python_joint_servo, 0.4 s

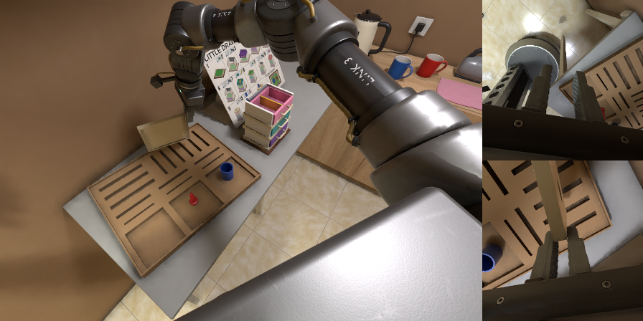R joints 102 6 -121 60 -57 24 56, 682 -107 168, 12 16 -98, 99 5 13, 13. L joints 151 52 -134 125 -77 32 -147, 401 382 348, 0 0 -100, 87 -50 0, 26. Torso joints 822. Base. Camera 119 -33 640, 55 -26 -79, -42 -91 0
right.servo_j([1.780, 0.110, -2.109, 1.041, -1.001, 0.419, 0.979])
right.gripper.move(0.013)
left.servo_j([2.629, 0.900, -2.334, 2.179, -1.350, 0.562, -2.566])
left.gripper.move(0.026)
torso.move(0.822)
base.move(0.000, 0.000, 0.000)

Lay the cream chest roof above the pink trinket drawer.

right.servo_j([1.779, 0.106, -2.108, 1.035, -1.001, 0.421, 0.979])
right.gripper.move(0.007)
left.servo_j([2.634, 0.905, -2.334, 2.186, -1.353, 0.563, -2.564])
base.move(0.000, 0.000, -0.022)
